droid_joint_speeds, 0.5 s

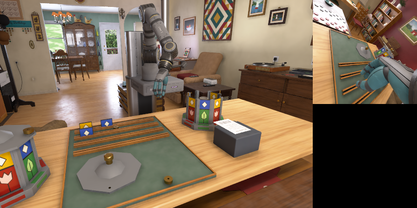R joints 36 21 33 116 -72 41 104, 490 -127 163, 2 -2 -100, 56 -83 3, 19, tips 13 24 105, 18 55 106, 3 55 105. Torso joints 583. Base. Camera 1210 -458 381, -87 37 -32, 40 92 -2

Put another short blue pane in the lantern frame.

[0.70, 0.15, -0.08, 0.01, -0.05, -0.92, -1.16, 0.77, 0.000, 0.000, 0.000, 0.000, 0.000, 0.000, 0.000, 0.000, 0.000, 0.000, 0.000, 0.000, 0.000]
